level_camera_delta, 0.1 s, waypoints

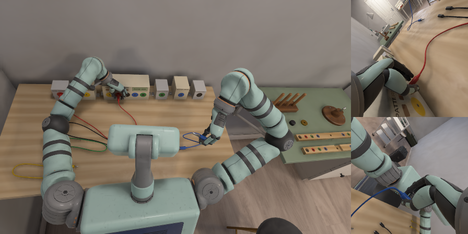R 201 546 305, -25 97 5, -19 0 -98, 9, tips 12 29 104, 18 50 105, 2 50 105. L -138 806 636, 0 100 0, -100 0 0, 21, tips 13 -22 105, 16 -55 105, 4 -55 105. Base. Camera 1653, 16 81 56, 98 -19 0

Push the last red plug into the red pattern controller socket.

R500500500499499500491t502522491i499486494m501493497 L500500500500499500499t500499500i502500500m500501499 B500500499
